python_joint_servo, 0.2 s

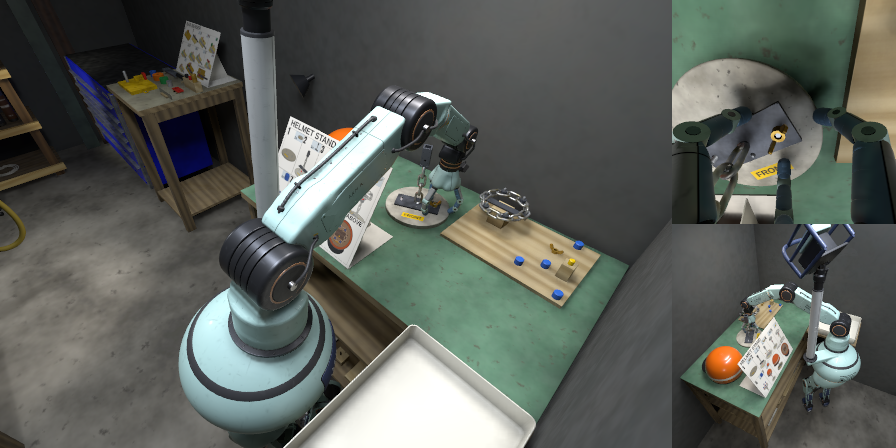R joints -52 58 62 0 58 129, 380 520 36, -7 2 -100, 21 -98 -3, 80, tips 0 -49 147, 39 22 146, -43 25 147. Torso joints 310. Base. Camera 144 -386 738, -7 75 -66, 100 9 -1
arm.servo_j([-0.899, 1.019, 1.074, -0.005, 1.018, 2.255])
arm.gripper.move(0.080)
arm.move_thumb(0.000, -0.049, 0.147)
arm.move_index(0.039, 0.022, 0.146)
arm.move_middle(-0.043, 0.025, 0.147)
torso.move(0.310)
base.move(0.000, 0.000, 0.000)

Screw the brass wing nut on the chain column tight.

arm.servo_j([-0.895, 1.012, 1.076, -0.003, 1.026, 2.250])
arm.gripper.move(0.086)
arm.move_thumb(0.000, -0.050, 0.146)
arm.move_index(0.047, 0.027, 0.148)
